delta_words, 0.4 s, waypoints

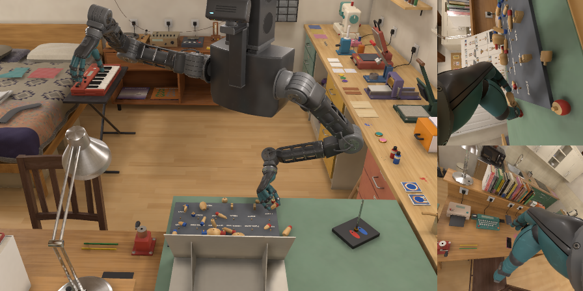R -491 577 1472, 0 100 0, -52 0 -85, 96, tips 15 -12 123, 21 106 124, 4 106 125, -13 107 122. L 232 1132 1359, 46 62 -64, 80 3 60, 25, tips 15 -20 124, 15 -75 126, 6 -44 67, -10 -41 59. Base. Camera 1186, 0 52 85, 100 0 0

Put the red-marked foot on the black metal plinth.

R right 1 L right 25 up 15 near 20 close 15t500494500i500506500m500500500r500500500 B500500500
